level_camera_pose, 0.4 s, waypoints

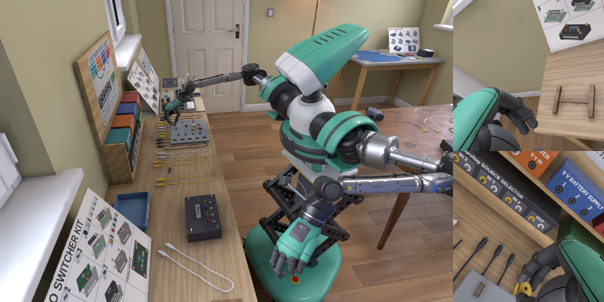R -292 699 1384, -1 100 0, -98 -1 -18, 7, tips 15 36 124, 24 59 125, 5 58 125, -10 43 56, -22 41 51. L 148 604 422, -1 100 -1, 71 1 70, 25, tips 15 -27 124, 24 -67 125, 6 -67 125, -10 -40 66, -22 -39 59. Base. Camera 805, 0 54 84, 100 -1 0
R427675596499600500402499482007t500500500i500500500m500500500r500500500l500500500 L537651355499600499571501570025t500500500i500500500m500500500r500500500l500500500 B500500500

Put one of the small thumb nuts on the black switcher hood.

R436675559499600500402499482000t502519493i498490496m500491496 Lt500501500
